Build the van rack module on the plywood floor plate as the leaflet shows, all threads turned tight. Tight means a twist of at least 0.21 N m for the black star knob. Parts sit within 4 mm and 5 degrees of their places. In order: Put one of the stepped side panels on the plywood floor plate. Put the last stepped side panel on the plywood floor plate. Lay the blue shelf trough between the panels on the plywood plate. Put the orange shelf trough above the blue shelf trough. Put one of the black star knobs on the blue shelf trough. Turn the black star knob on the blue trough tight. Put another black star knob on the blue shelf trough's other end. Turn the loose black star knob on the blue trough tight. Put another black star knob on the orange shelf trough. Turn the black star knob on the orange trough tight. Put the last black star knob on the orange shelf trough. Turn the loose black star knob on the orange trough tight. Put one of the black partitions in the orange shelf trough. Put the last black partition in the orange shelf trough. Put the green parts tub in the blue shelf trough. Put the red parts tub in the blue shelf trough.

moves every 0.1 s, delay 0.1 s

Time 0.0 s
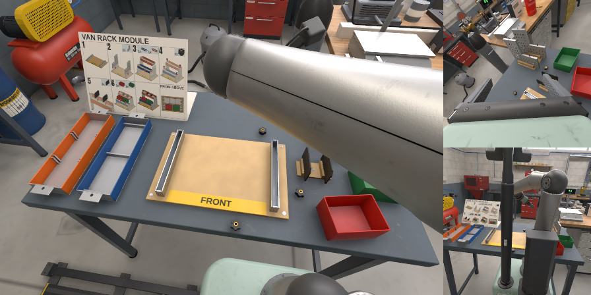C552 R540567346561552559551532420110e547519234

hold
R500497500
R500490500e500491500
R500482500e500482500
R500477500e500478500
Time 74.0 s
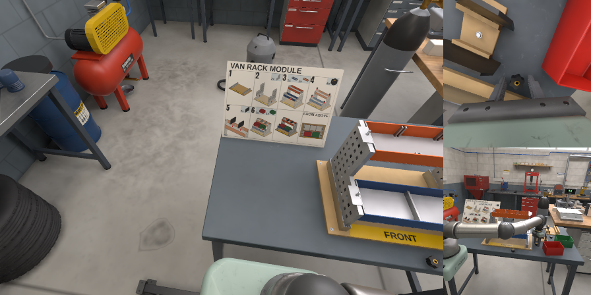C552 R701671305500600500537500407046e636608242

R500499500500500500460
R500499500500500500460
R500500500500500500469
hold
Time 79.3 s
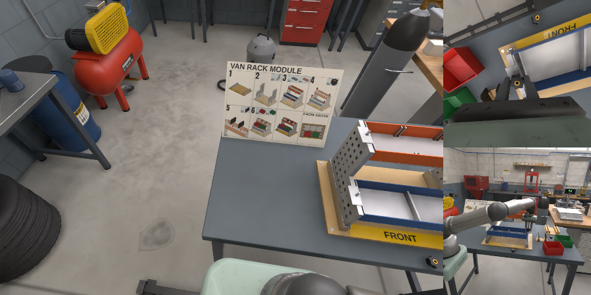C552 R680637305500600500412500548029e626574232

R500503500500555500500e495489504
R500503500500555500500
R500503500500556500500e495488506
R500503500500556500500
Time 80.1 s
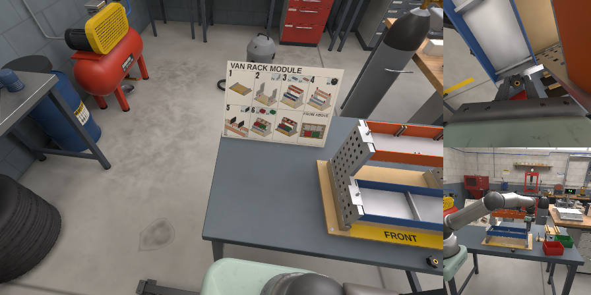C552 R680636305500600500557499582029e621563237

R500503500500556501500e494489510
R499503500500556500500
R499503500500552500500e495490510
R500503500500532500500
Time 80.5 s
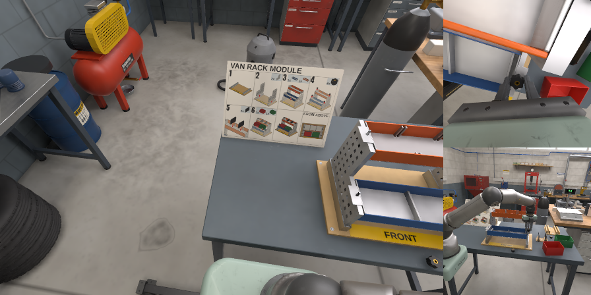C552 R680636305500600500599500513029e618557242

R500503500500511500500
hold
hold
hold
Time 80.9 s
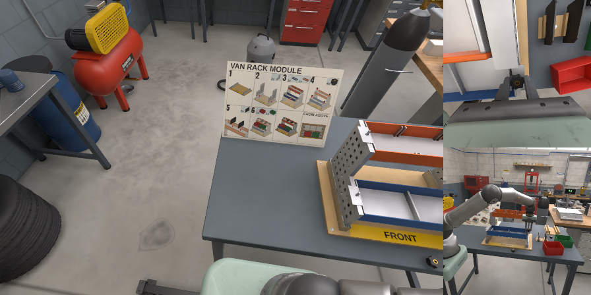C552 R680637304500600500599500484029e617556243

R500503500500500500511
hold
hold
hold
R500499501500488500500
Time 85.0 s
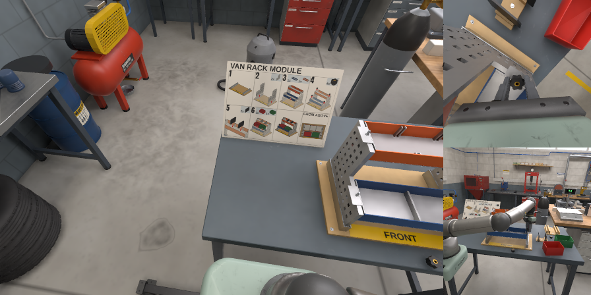C552 R680637305500600500547500412030e631588229

R500500500500554500500e498493500
R500500500500555500500
R500500500500555500500e498492501
R500500500500555500500
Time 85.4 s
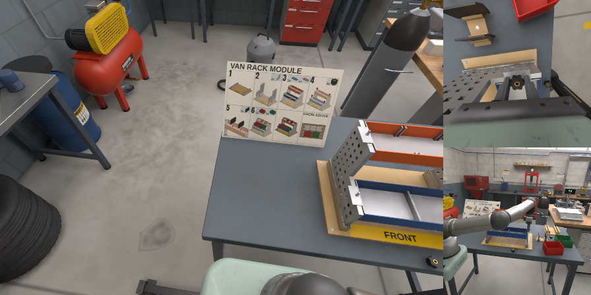C552 R680637305500600500470500405030e630585229

R500500500500555500500e497491501
R500500500500555500500
R500500500500555500500e497490502
R500500500500555500500
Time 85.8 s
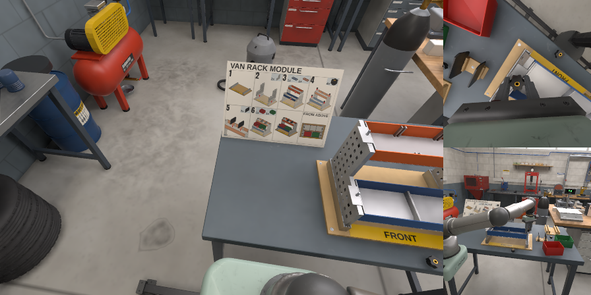C552 R680637305500600500409500458030e628581230

R500500500500555500500e496490502
R500500500500555500500
R500500500500555500500e496489503
R500500500500555500500
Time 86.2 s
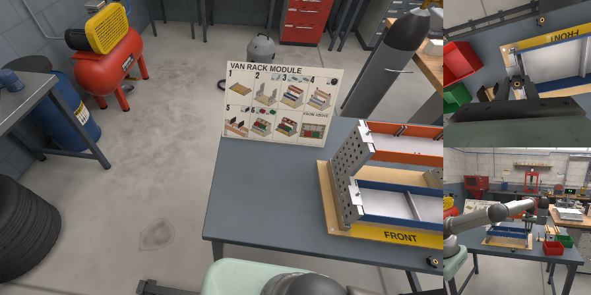C552 R680637305500600500408500539030e627576231

R500500500500555500500e495488504
R500500500500555500500
R500500500500555500500e495488505
R500500500500555500500
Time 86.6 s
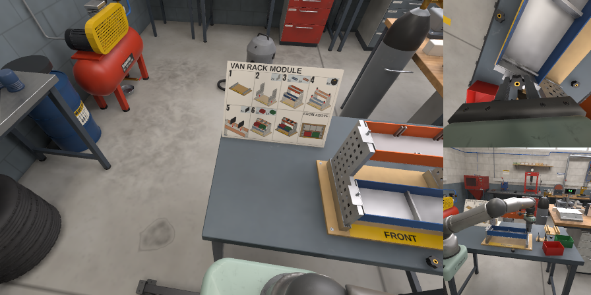C552 R680637305500600500468500595030e625570233

R500500500500555500500e494487506
R500500500500555500500
R500500500500555500500e493487507
R500500500500555500500
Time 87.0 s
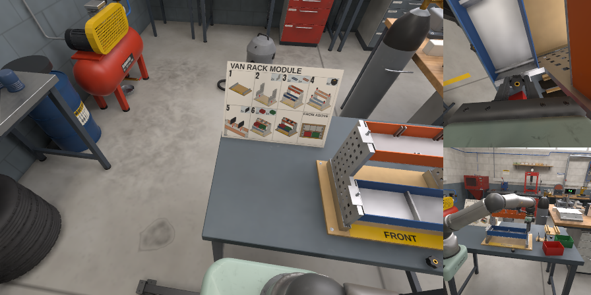C552 R680638305500600500549500587030e622564236

R500500500500555500500e493488508
R500500500500555500500
R500500500500555500500e493488509
R500500500500542500500
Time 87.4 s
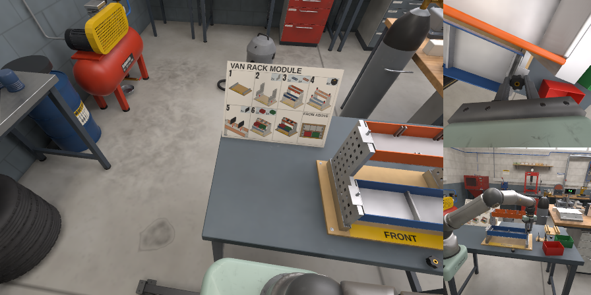C552 R680637305500600500597500522030e619559241

R500500500500520500500
hold
hold
R500500500500500500510
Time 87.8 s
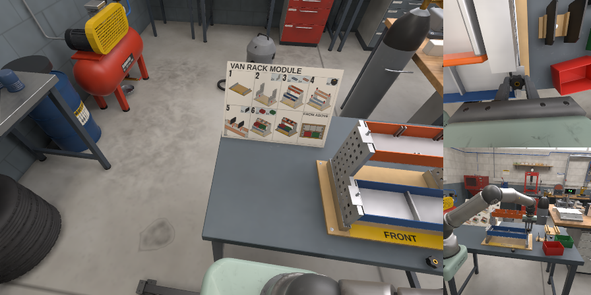C552 R680638305500600500599500484030e618557243

hold
hold
hold
R500500500500496500500
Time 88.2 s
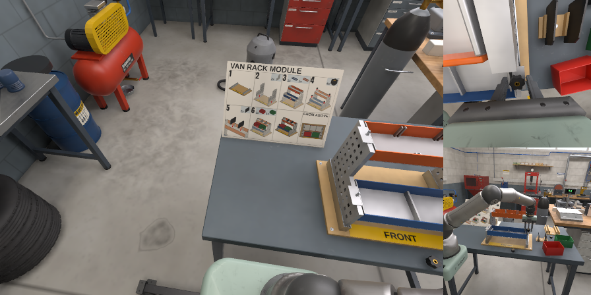C552 R680638305500600500599500484040e618557243

R500500500500477500500e503506494
R500500500500456500500
R500500500500447500500e507513489
R500500500500445500500
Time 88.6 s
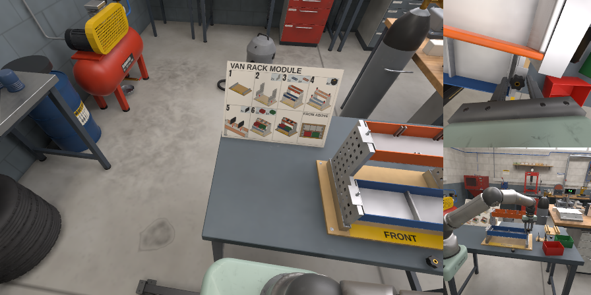C552 R680637305500600500596500529040e619559241

R500501499500445500500e507513490
R500500500500445500500e507514490
R500500500500445500500
R500500500500445500500e506514492
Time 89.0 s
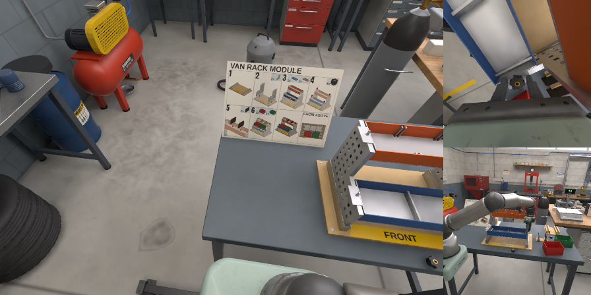C552 R680637305500600500543500590040e622564236

R500500500500445500500
R500501499500446500500e506513494
R500500501500446500500e506514494
R500500500500445500500
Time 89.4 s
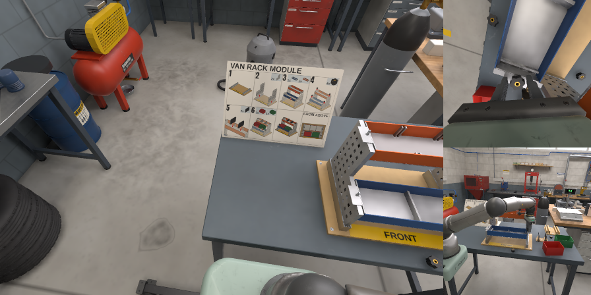C552 R680637304500600500462500593040e625570233

R500500500500445500500e505513496
R500500500500445500500
R500501500500445500500e505513497
R500500500500445500500
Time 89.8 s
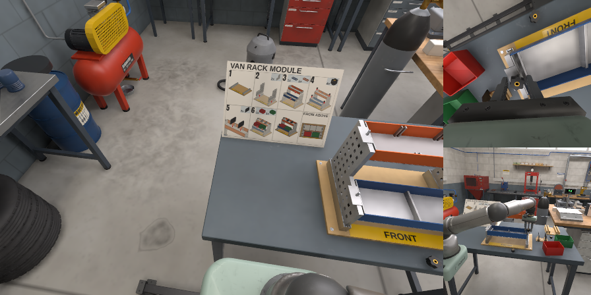C552 R680637304500600500406500534040e627576231

R500500500500445499500e504512497
R500500500500445499500
R500501500500445500500e504512499
R500500500500445500500
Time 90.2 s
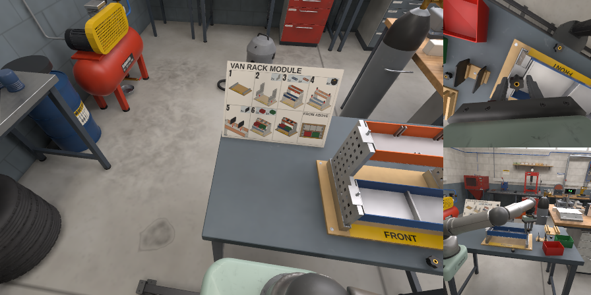C552 R680637304500600500412500453040e628581230

R500500500500445500500e504511499
R500500500500445500500
R500500501500445500500e503510500
R500500500500449499500
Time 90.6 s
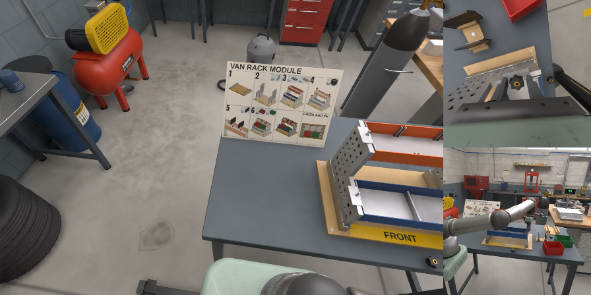C552 R680638304499600500476500403040e630585229

R500500500500469500500
R500500500500490500500
hold
R500500499500500500460
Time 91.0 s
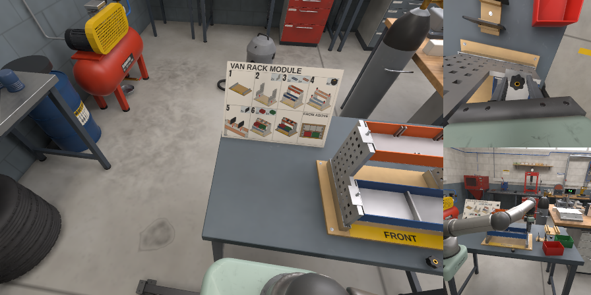C552 R680638305500600500514500401040e630587229

hold
hold
hold
R500500500500504500500
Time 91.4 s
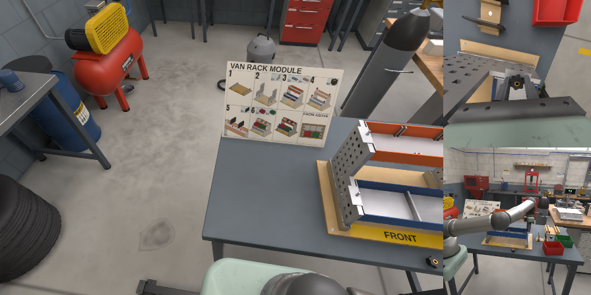C552 R680637304500600500514500401029e630587229

R500500500500523500500e500499501
R500501500500544500500
R500501500500553500500e498493500
R500500500500555500500
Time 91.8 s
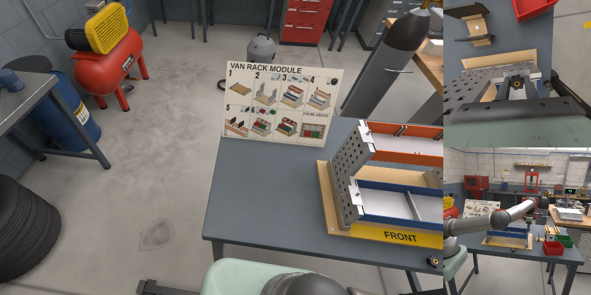C552 R680637304500600500470500405029e630586229

R500501500500555500500e498491502
R500501500500555500500
R500501500500555500500e497491501
R500501500500555500500
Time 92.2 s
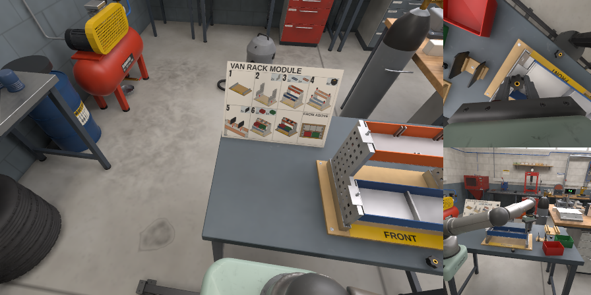C552 R680638305500600500409500458029e629581230

R500501500500555500500e497490503
R500501500500555500500
R500501500500555500500e496490502
R500501500500555500500
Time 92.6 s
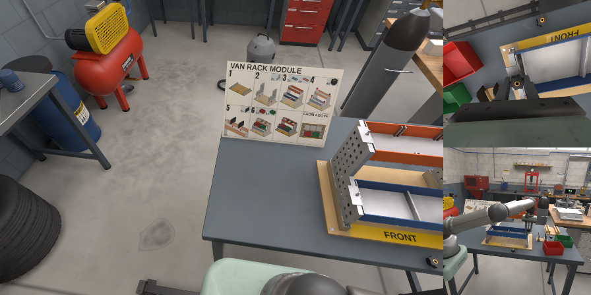C552 R680637305500600500408500539029e627577231

R500501500500555500500e496489503
R500501500500555500500
R500501500500555500500e495488504
R499501500500555500500
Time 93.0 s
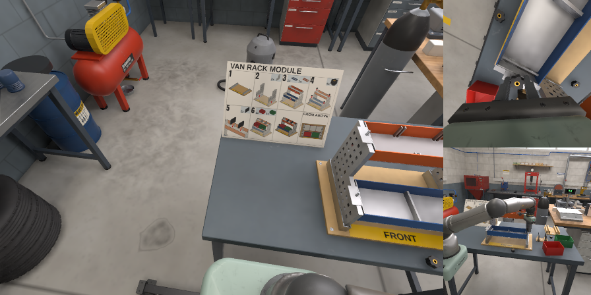C552 R680638305500600500468500595029e625572233

R499501500500555500500e494488506
R500501500500555500500
R500501500500554500500e494488507
R500501500500554500500
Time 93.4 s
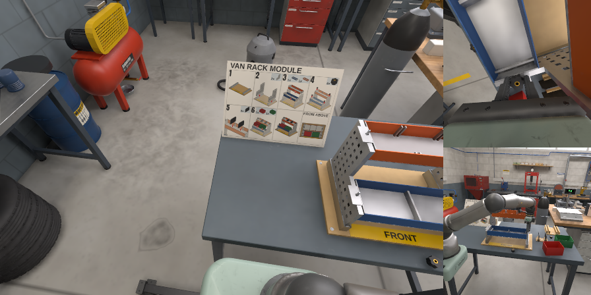C552 R680637304500600500549500587029e623565236

R500501501500555500500e494488508
R500501501500555500500
R500501501500555500500e493488509
R500501501500551500500
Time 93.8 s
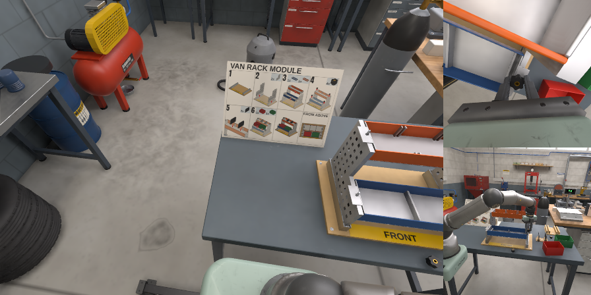C552 R680638304500600500597500523029e620560240

R500500501500532500500
hold
hold
hold
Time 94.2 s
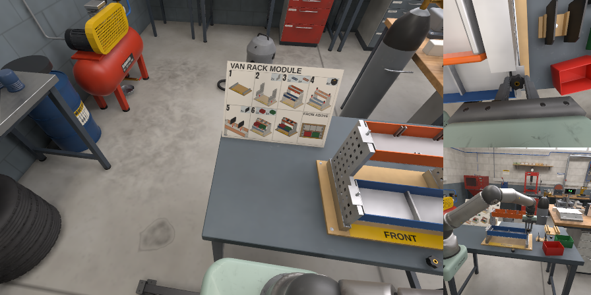C552 R680638304500600500599500484029e618557243

R500500501500500500511
hold
hold
R500500499
R500500499500487500500e503504495
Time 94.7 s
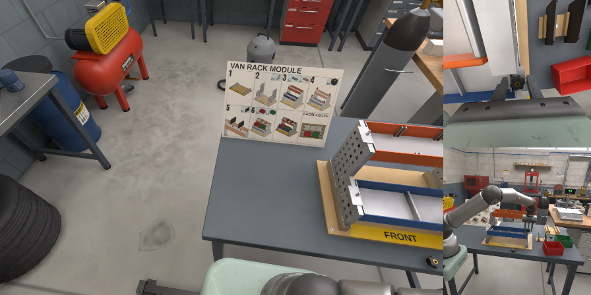C552 R680638305500600500599500484040e618557243

R500500500500465500500
R500501500500450500500e507513489
R500500500500445500500
R500500499500445500500e507514490
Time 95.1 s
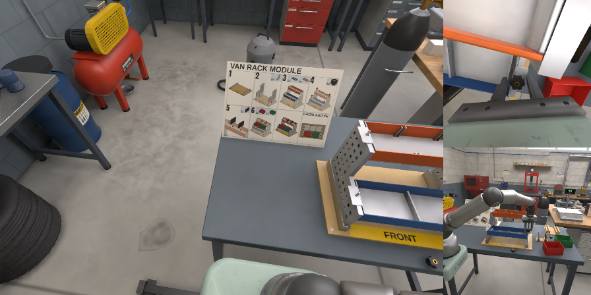C552 R680638305500600500596500528040e620560240

R500500500500445500500
R500501500500445500500e507514491
R500500501500445500500
R500500500500446500500e506514493
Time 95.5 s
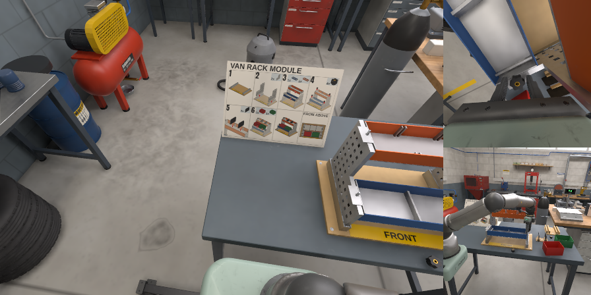C552 R680638304500600500543500590040e623566235

R500500500500446500500
R500501500500445500500e506514494
R500500500500445500500
R500500500500445500500e505514495
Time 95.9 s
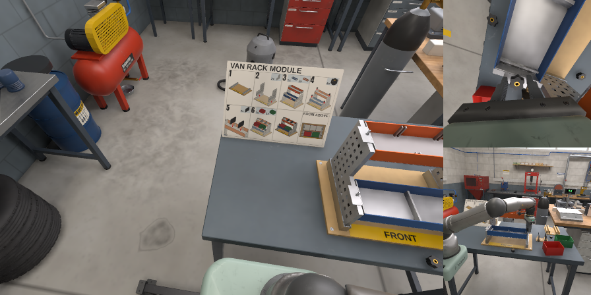C552 R680638305500600500462500593040e625572233

R500500500500445500500
R500500500500445500500e505513497
R500500500500445500500
R500500500500445500500e504512497
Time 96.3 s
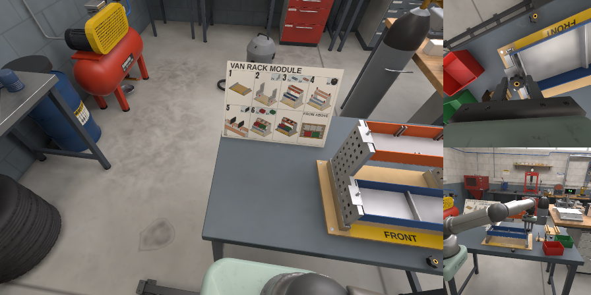C552 R680637305500600500406500534040e627577231

R500500500500445499500
R500501500500446500500e504511499
R500500500500445500500
R500500500500445500500e504511500
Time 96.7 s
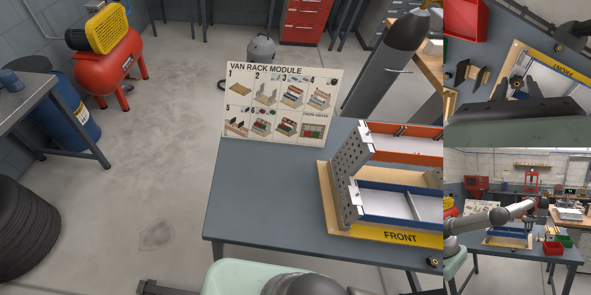C552 R680638304500600500412500453040e629582230

R500500500500445499500
R500501500500445500500e503510499
R500500500500445500500
R500500500500458500500e502507500
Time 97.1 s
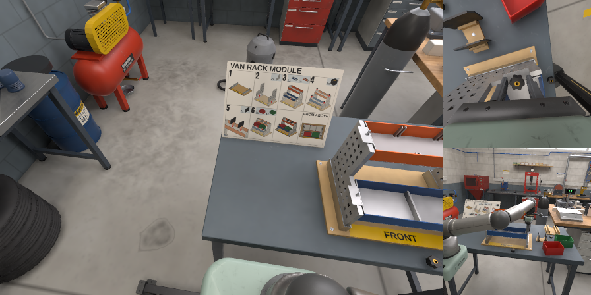C552 R680638304500600500476500403040e630586229

R500500500500480500500
R500500501500495500500
hold
R500500500500500500460
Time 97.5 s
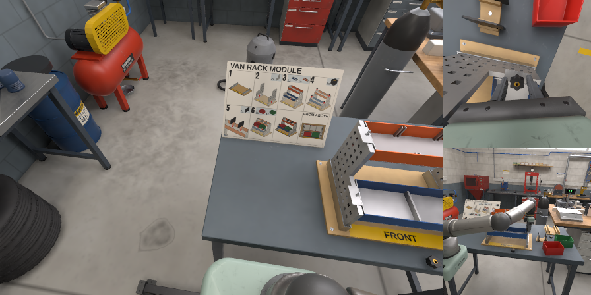C552 R680638305500600500515500401040e631588229

hold
hold
hold
R500500500500513500500
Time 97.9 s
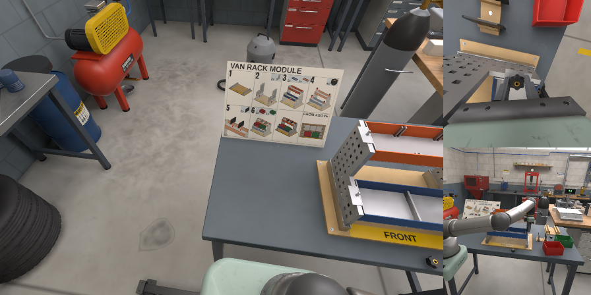C552 R680638305500600500515500401029e631588229

R500500500500535500500e498495499
R500500500500550500500
R500500500500554500500e498492501
R500500500500555500500
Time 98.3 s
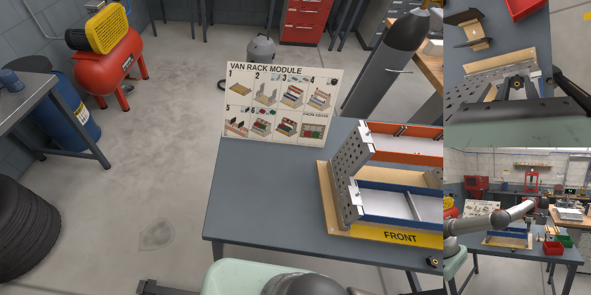C552 R680638305500600500460500408029e630586230

R500500500500555500500e497492500
R500500500500555500500
R500500500500555500500e497491501
R500500500500555500500
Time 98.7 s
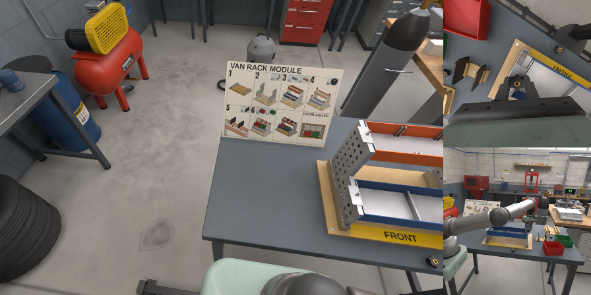C552 R680638305500600500405500468029e629582230

R500500499500555500500e496489501
R500500500500555500500
R500500500500555500500e496489503
R500500500500555500500
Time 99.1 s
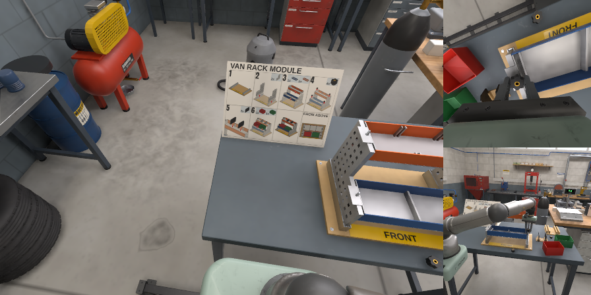C552 R680638305500600500413500549029e627577231

R500500500500555500500e495488503
R500500500500555500500
R500500500500555500500e495488505
R499500500500555500500
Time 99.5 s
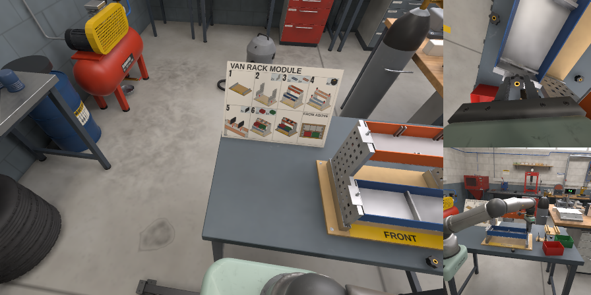C552 R680638305500600500478500597029e625571233

R500500500500555500500e495488506
R500500500500555500500
R500500500500555500500e494487507
R499500500500555500500
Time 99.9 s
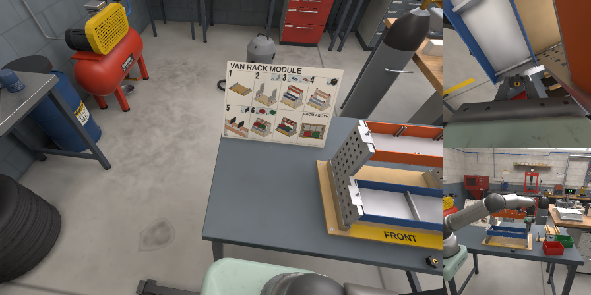C552 R680638305500600500558500582029e623566236

R500500500500555500500e493488508
R500500500500555500500
R500500500500554500500e493488510
R500500500500542500500
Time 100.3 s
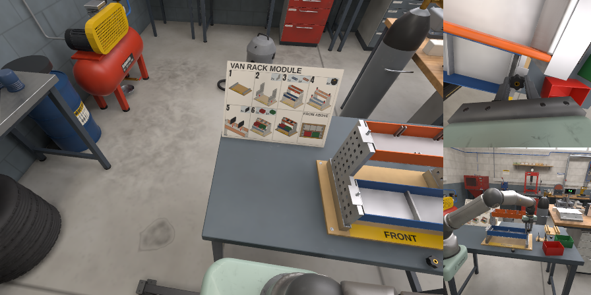C552 R680638305500600500599500512029e620560240

R500500500500521500500
hold
hold
R500500500500499500511
